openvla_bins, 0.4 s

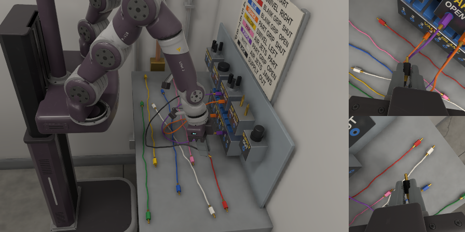R 99 111 970, 23 81 54, -35 58 -73, 13. L 58 -99 1201, 25 55 80, 58 57 -57, 15. Base. Camera 888, 9 -75 -65

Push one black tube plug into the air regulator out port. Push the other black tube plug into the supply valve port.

159 118 129 129 104 92 0 157 173 82 130 169 146 1 128 128 128
